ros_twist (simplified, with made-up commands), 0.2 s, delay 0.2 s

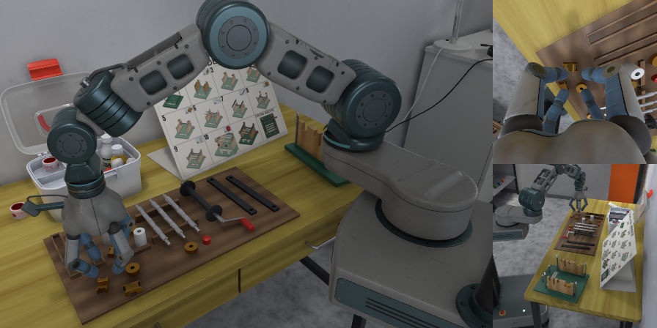R 548 287 71, -1 -1 -100, -4 -100 1, 41, tips 0 -30 157, 30 0 157, 0 30 157, -30 0 157. Base. Camera 32 637 624, 44 -73 -52, -86 -52 0

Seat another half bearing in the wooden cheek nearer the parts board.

twist: {linear: {x: 0.001, y: 0.007, z: -0.020}, angular: {x: 0.00, y: 0.00, z: 0.00}}
gripper: {position: 0.041}
thumb: {thumb_x: 0.000, thumb_y: 0.000, thumb_z: 0.000}
index: {index_x: 0.000, index_y: 0.000, index_z: 0.000}
middle: {middle_x: 0.000, middle_y: 0.000, middle_z: 0.000}
ring: {ring_x: 0.000, ring_y: 0.000, ring_z: 0.000}
cmd_vel: {linear: {x: 0.000, y: 0.000}, angular: {z: 0.00}}
